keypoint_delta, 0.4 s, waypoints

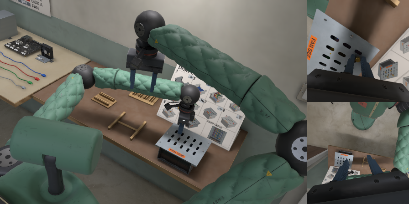R 35 552 785, 0 100 0, -100 0 10, 54. L 252 939 1014, 0 100 0, 20 0 98, 20. Base. Camera 1034, 8 61 79, 99 -13 0

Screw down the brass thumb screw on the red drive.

R500500500500500500500500500 L499500501500499488504499509 B500500500
